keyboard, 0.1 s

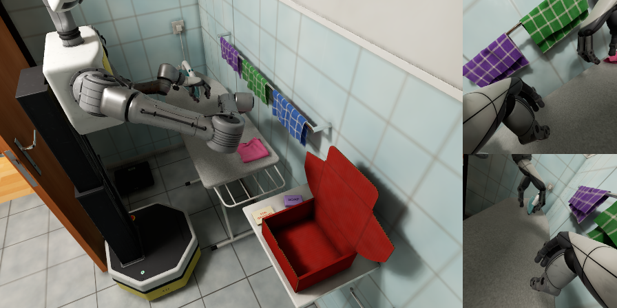R -30 879 1120, -4 100 9, -18 -9 98, 31, tips 15 27 134, 25 74 135, 6 75 135, -11 75 132. L -199 856 1301, 21 98 6, -89 21 -40, 39, tips 14 -23 134, 25 -78 135, 6 -79 135, -11 -79 131. Base. Camera 999, -4 70 71, 100 6 0

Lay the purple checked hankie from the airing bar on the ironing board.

R> a2 r2 w2 i1 e1 j1 L> a1 r2 w4 k1 l1 index 0 1 0
